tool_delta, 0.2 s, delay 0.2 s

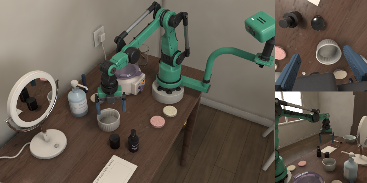R -90 671 681, 0 100 1, -99 0 -14, 76. Camera 831, 0 65 76, 100 0 0

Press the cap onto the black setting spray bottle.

R531499567500501464500
